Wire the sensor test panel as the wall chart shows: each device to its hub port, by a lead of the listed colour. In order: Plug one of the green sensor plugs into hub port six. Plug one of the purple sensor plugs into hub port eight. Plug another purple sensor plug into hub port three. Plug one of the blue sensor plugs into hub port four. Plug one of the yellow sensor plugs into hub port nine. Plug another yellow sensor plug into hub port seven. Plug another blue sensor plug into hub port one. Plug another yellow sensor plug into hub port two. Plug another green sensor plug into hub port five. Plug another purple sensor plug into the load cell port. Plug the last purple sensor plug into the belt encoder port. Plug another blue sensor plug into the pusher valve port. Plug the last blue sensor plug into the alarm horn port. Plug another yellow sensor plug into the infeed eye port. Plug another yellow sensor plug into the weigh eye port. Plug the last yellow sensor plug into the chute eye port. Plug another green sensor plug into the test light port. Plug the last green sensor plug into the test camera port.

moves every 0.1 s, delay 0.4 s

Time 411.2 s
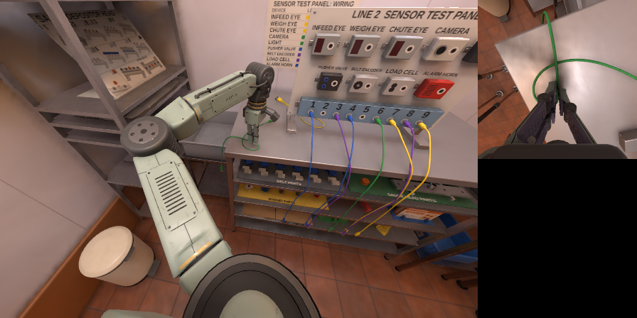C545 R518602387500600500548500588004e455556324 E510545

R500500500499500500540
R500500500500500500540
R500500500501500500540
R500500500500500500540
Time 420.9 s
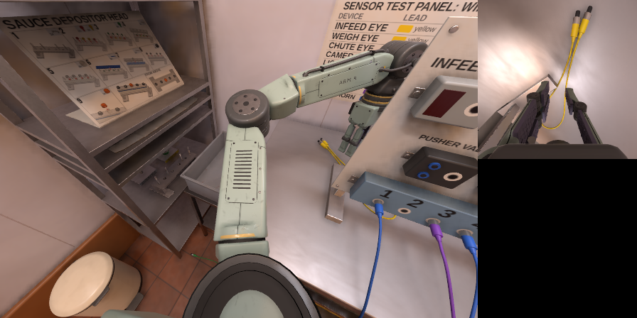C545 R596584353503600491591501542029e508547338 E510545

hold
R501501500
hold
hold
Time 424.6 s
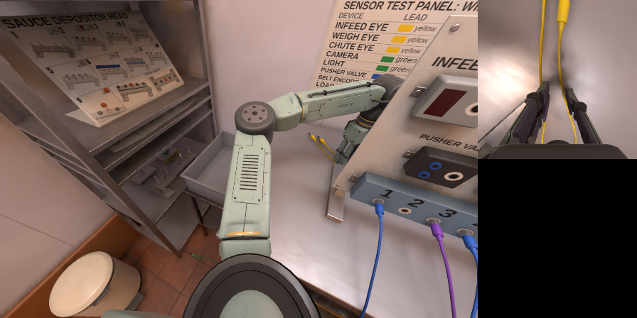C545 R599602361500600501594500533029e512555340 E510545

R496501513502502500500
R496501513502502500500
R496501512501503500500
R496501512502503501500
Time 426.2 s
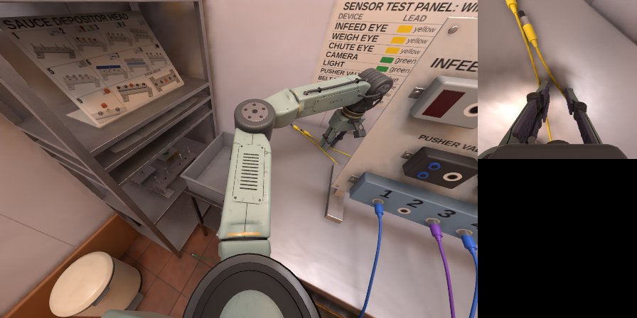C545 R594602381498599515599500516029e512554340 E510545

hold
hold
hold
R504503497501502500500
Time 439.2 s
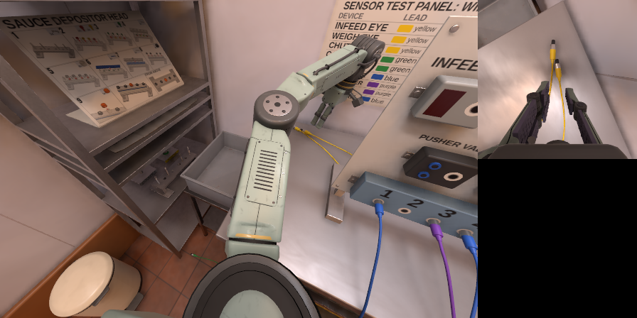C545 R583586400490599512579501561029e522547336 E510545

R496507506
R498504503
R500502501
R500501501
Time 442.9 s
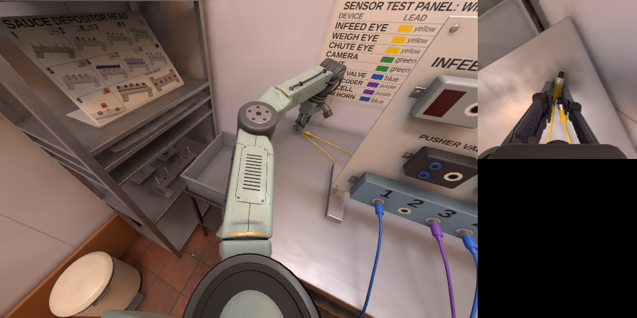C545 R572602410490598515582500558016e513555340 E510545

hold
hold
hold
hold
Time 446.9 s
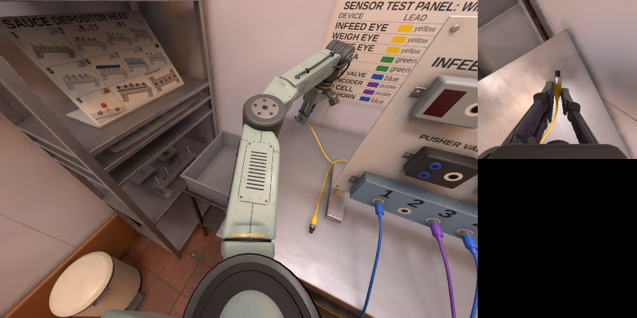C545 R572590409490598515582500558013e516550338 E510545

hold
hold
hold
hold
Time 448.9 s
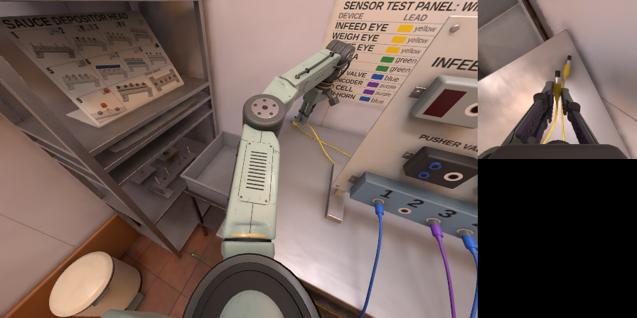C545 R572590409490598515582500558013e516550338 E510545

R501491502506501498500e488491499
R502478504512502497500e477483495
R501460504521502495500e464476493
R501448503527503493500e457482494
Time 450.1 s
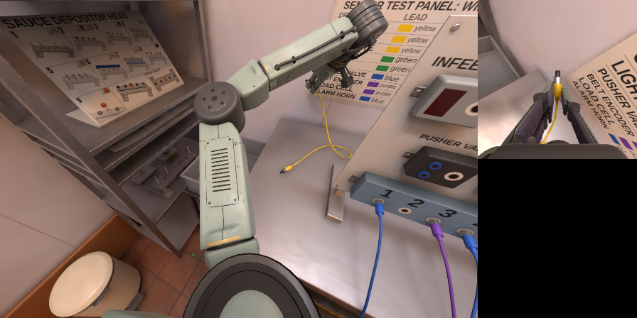C545 R573552409505571570582457537013e493543335 E510545

R484453461507502502500
R482457457504503503500
R480462454502504505500
R479465451501505506500e486480483
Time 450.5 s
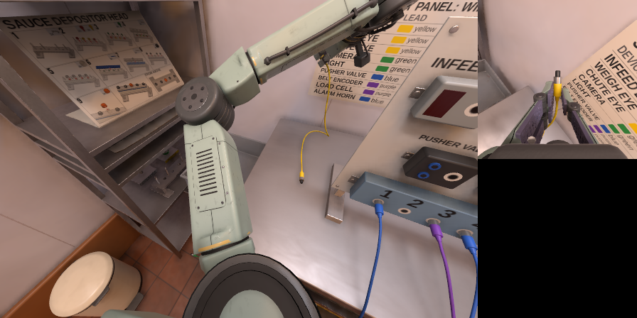C545 R568527399509553584582448524013e486539332 E510545

R479467451501507508500e485481482
R480465452503510509500e484483482
R482459456508513510500
R484452463513514510500
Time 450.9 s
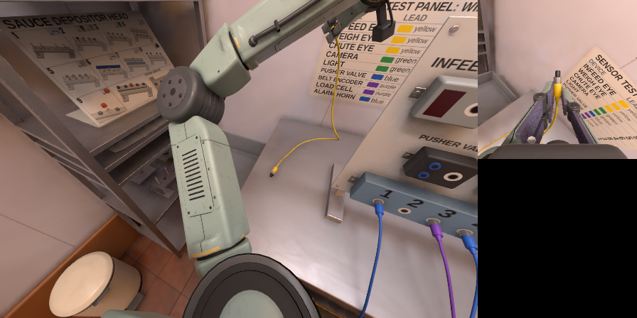C545 R561510380511548587585451516013e481533328 E510545

R490447475518514509500
R495444486522513507500e488495489
R499443495524510505500e490496491
R500443500525508504500e499502501
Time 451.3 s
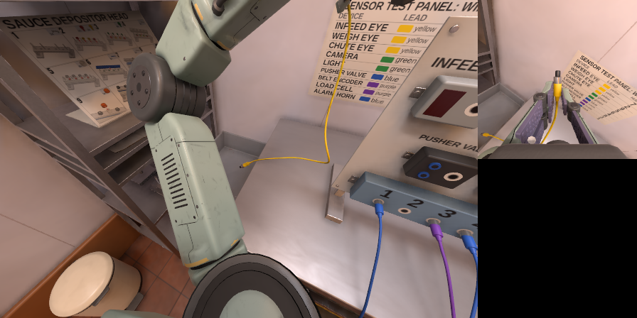C545 R552491359521539590593463495013e472526319 E510545

R502451504522506503500e510509513
R503460507518504502500e517513519
R503469507514502501500e514509514
R502475506511501500500e512507511
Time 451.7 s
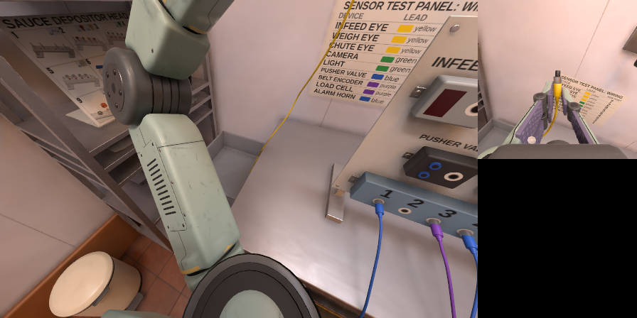C545 R551470356531516594593475473013e469524316 E510545

R501481505509501500500e510506509
R502485504507501500500e510506508
R502486504506501500500e509505507
R502486503506500500500e510504506
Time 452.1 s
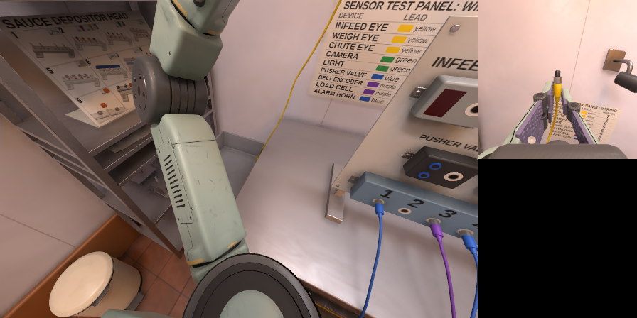C545 R552455357536494593592486464013e474527320 E510545

R501486503506500500500e509504506
R501487503506500500500e509504506
R501487503505500499500
R502487503505500499500
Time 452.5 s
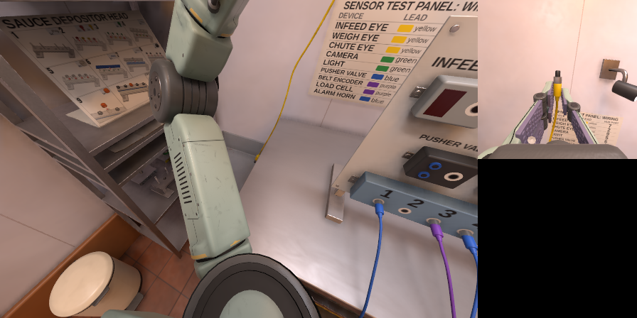C545 R553448359537486592591489461013e478529324 E510545

R502487503505500500500
R501488503505500500500
R501488503505500500500
R502487503505500500500
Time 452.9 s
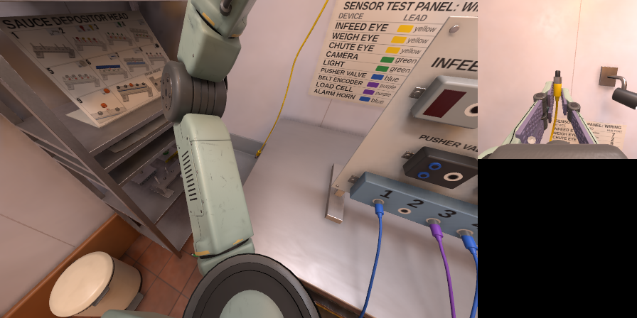C545 R553443360537479590591492460013e482530326 E510545

R502487503505500500500
R502487503505500500500e507502503
R501488503505500499500e511504506
R501488503505500499500e512504506
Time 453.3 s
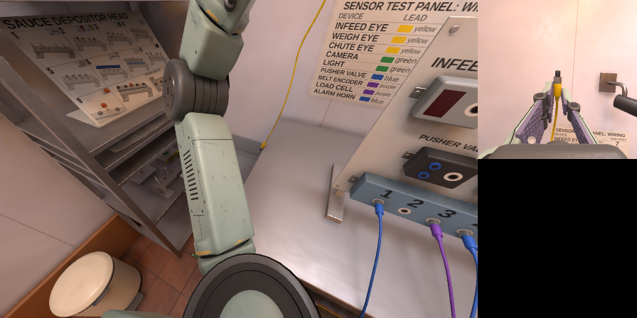C545 R554437362537472588592495460013e483529325 E510545

R502487503505500500500
R501486503505500500500
R501484503505500499500
R502483503505500499500e511499501
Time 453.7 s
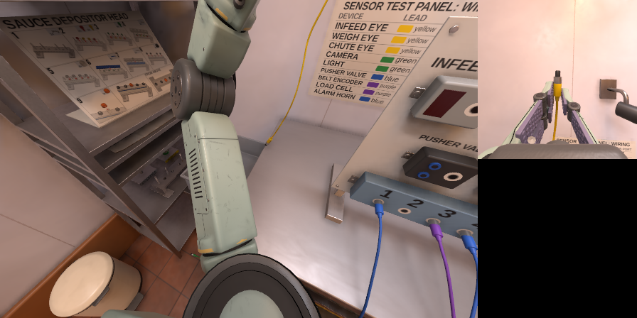C545 R554432363537466587591497460013e486529326 E510545

R502485503504500500500e515500503
R501490502e513501503
R500494501
R500497500501500499500
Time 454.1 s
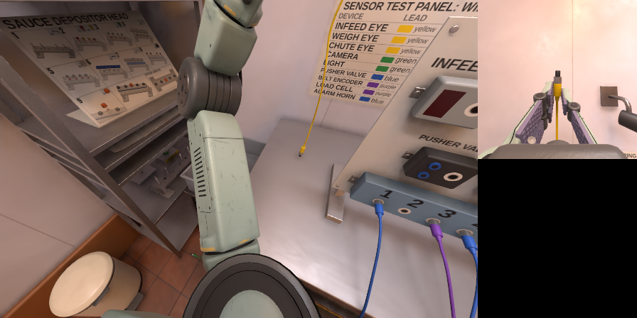C545 R555426364537461584592499460013e489529327 E510545

R500498500
hold
hold
hold
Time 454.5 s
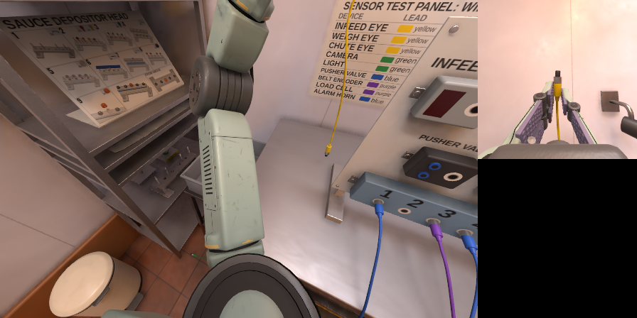C545 R555422365537458583591501460013e494528328 E510545

hold
hold
hold
hold
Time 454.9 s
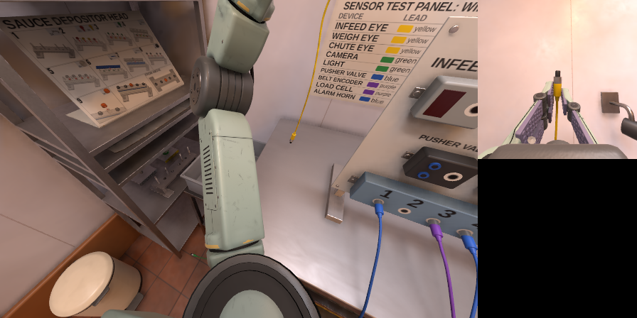C545 R555422365537457583591500459013e494528328 E510545

hold
hold
hold
hold
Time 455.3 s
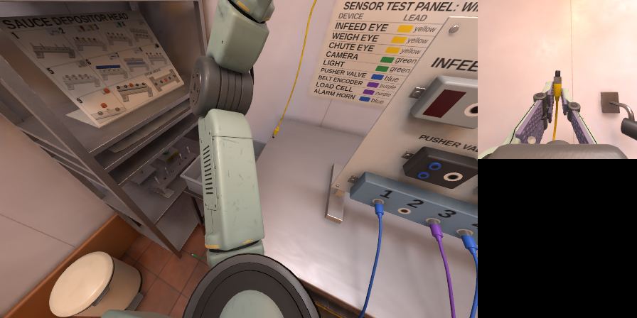C545 R555422365537457583591500459013e494528328 E510545

hold
hold
hold
hold
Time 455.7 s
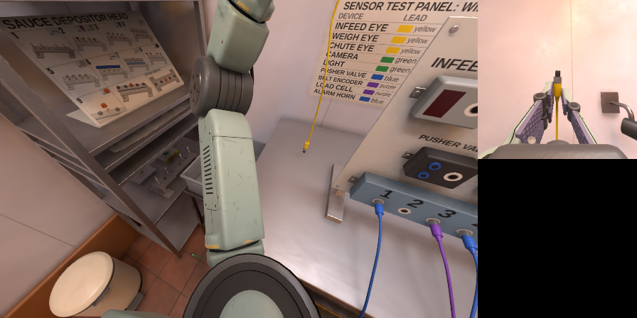C545 R555422365537457583591500459013e494528328 E510545

hold
hold
hold
hold
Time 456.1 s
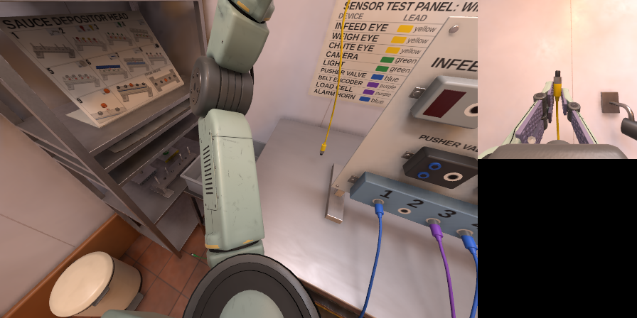C545 R555422365537457583591500459013e494528328 E510545

hold
hold
hold
hold
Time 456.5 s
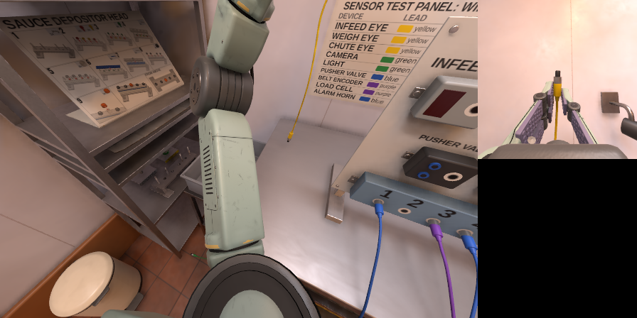C545 R555422365537457583591500459013e494528328 E510545

hold
hold
hold
hold
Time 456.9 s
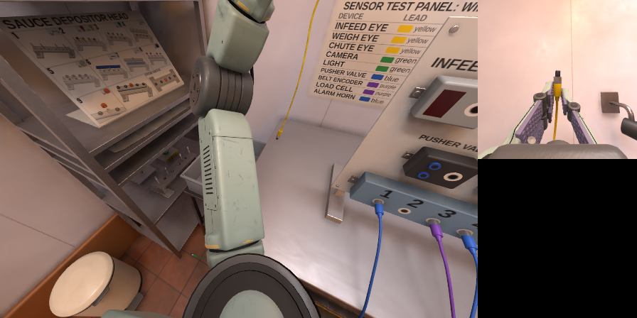C545 R555422365537457583591500459013e494528328 E510545

hold
hold
hold
hold
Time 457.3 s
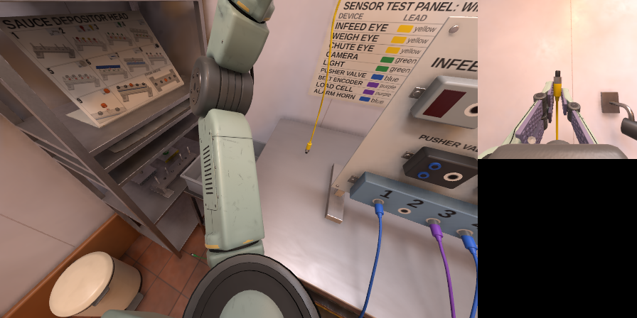C545 R555422365537457583591500459013e494528328 E510545

hold
hold
hold
hold
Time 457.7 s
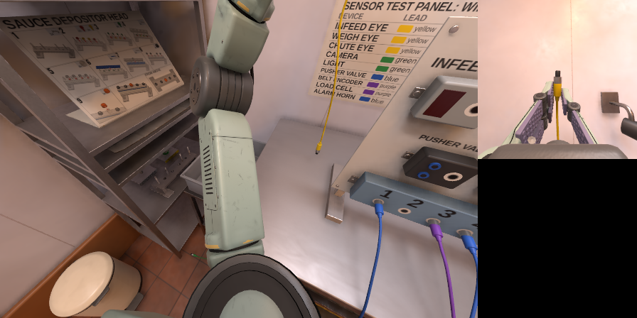C545 R555422365537457583591500459013e494528328 E510545

hold
hold
hold
hold
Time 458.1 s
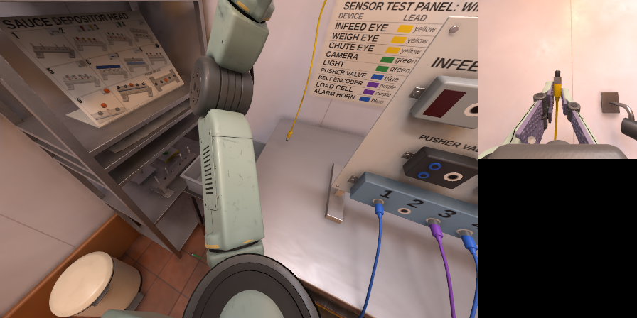C545 R555422365537457583591500459013e494528328 E510545

hold
hold
hold
hold
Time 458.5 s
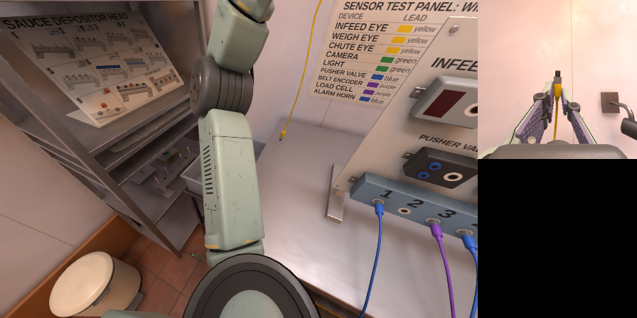C545 R555422365537457583591500459013e494528328 E510545

hold
hold
hold
hold
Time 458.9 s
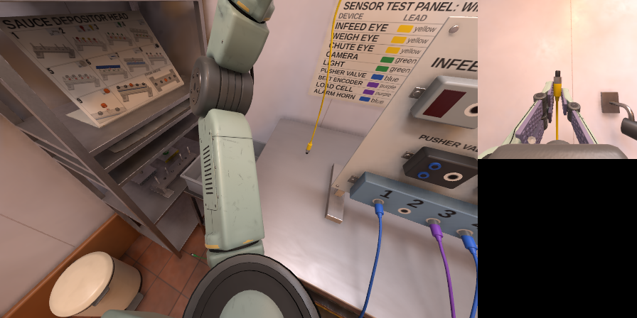C545 R555422365537457583591500459013e494528328 E510545

hold
hold
hold
hold
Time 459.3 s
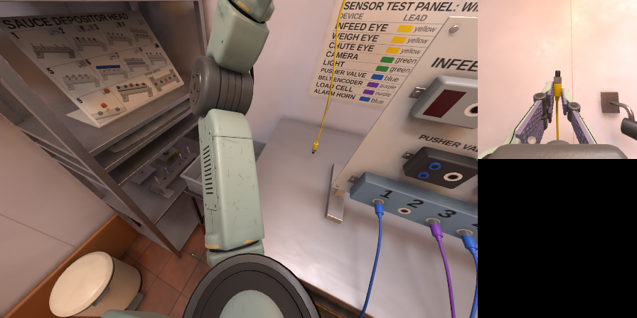C545 R555422365537457583591500459013e494528328 E510545

hold
R495501492
R488502484499502498500
R479503473498504496500
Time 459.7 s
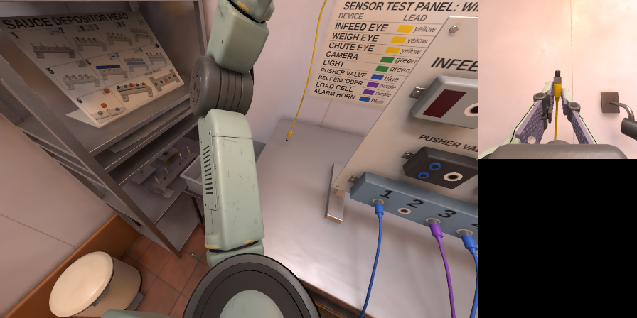C545 R555422365537457583591500459013e494528328 E510545

R473504466497505496500
R469504463495505496500
R465503464493507495500
R463502469491509494500e487494493
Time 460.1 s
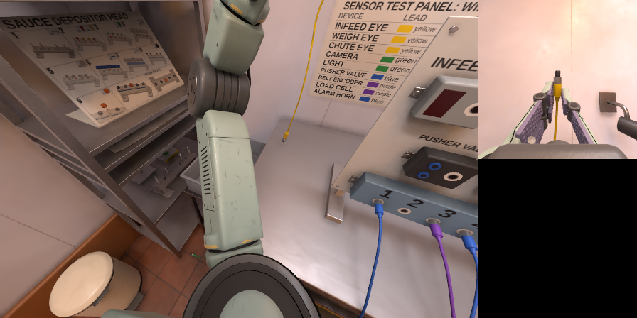C545 R551423359538457582590497457013e491529328 E510545

R462501474490509494500
R468501482491508495500
R477500489493506496500
R489500497497503498500
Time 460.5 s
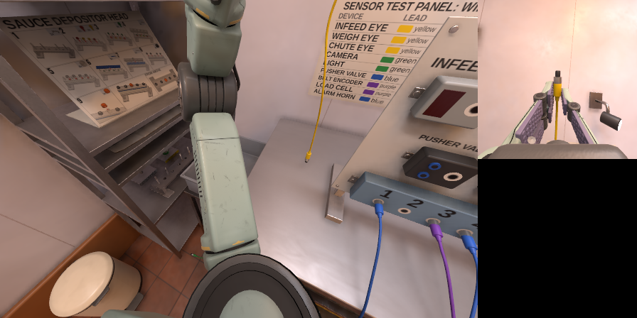C545 R537424344543462582585487449013e486529326 E510545

R497500499
R500500500500500500500
hold
hold
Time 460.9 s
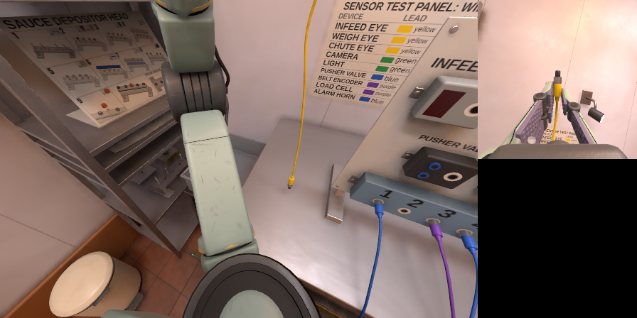C545 R527425339548467581579477443013e484527325 E510545

B496501496
B487503487
B475505474
B464508463
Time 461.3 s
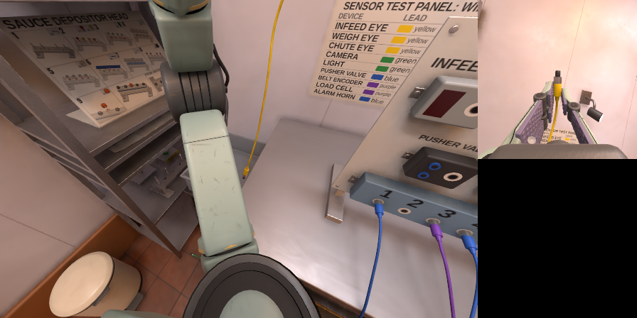C545 R527425339549467581579477443013e484527324 E510545

B454511452
B445513444
B439515437
B436516433
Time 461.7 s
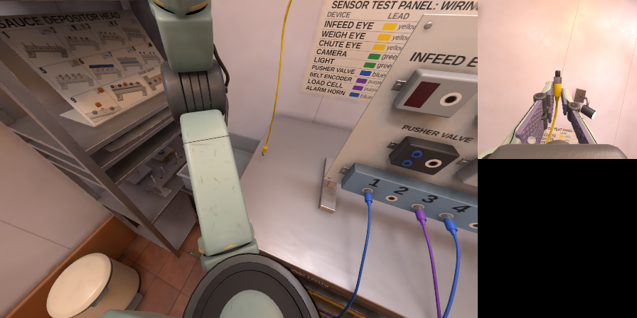C545 R527425339549467581579477443013e484527324 E510545

B434518430
B434517431
B436517433
B440515437
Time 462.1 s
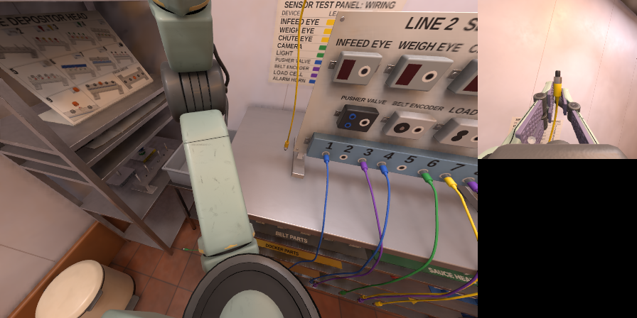C545 R527425339549467581579477443013e481527327 E510545

B448513445
B455511453
B465508463
B477505476
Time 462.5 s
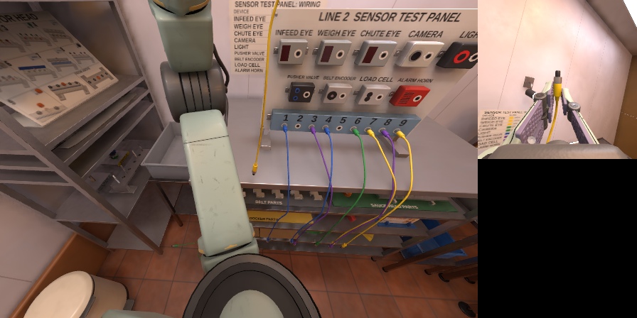C545 R527424338549467581579477443013e482527327 E510545

B489502487
hold
hold
hold
